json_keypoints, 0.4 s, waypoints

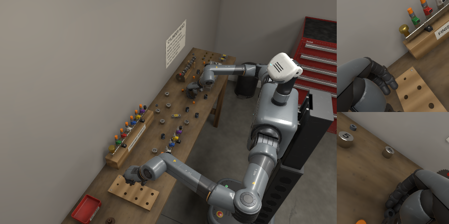R 544 -341 16, 0 1 -100, 97 -23 0, 16, tips 16 28 124, 25 60 125, 6 61 125, -13 40 66. L 560 464 161, 0 0 -100, -100 7 0, 41, tips 17 -18 124, 26 -75 124, 6 -76 125, -13 -40 67. Base. Camera 211 963 1194, 26 -66 -71, -93 -36 0
{"right": {"points": [544.1, -342.3, 136.5, 526.5, -336.4, 16.5, 561.7, -344.8, 16.4], "thumb": [16.4, 27.7, 123.8], "index": [24.7, 60.1, 125.0], "middle": [5.6, 60.8, 124.6], "ring": [-13.1, 40.2, 66.5]}, "left": {"points": [560.1, 463.9, 281.4, 529.1, 465.8, 161.5, 590.2, 461.8, 161.3], "thumb": [17.1, -17.8, 124.0], "index": [26.1, -75.1, 124.2], "middle": [5.6, -75.9, 124.7], "ring": [-13.1, -40.3, 66.6]}, "base": [0.0, 0.0, 0.000]}

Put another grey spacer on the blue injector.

{"right": {"points": [544.0, -342.5, 134.4, 534.2, -338.6, 14.4, 553.7, -343.3, 14.3], "thumb": [17.2, 33.9, 122.8], "index": [24.4, 54.5, 124.1], "middle": [5.6, 54.3, 124.6], "ring": [-13.2, 40.1, 66.6]}, "left": {"points": [560.6, 463.6, 281.3, 529.7, 465.6, 161.5, 590.7, 461.6, 161.2], "thumb": [17.0, -17.8, 124.0], "index": [26.0, -75.2, 124.2], "middle": [5.6, -75.7, 124.0], "ring": [-13.3, -40.0, 66.2]}}
